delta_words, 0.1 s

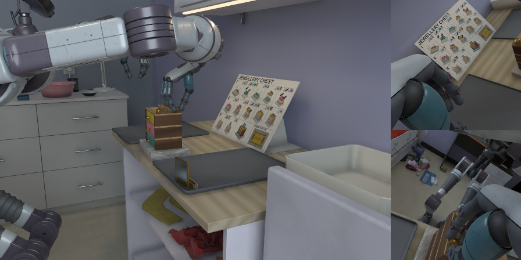R -63 203 1231, -4 100 -1, -97 -4 -25, 7, tips 21 44 152, 34 72 155, 9 70 154. L -273 118 1597, 5 100 0, -100 6 8, 28, tips 22 -34 153, 34 -83 155, 9 -82 154. Base. Camera 388, 0 23 97, 100 0 0

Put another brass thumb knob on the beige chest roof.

R near 1 tipaway 1 cw 23 close 7t502507498i498492497m500498499 L right 0 open 1t500500500i500500500m500500500 B500500500
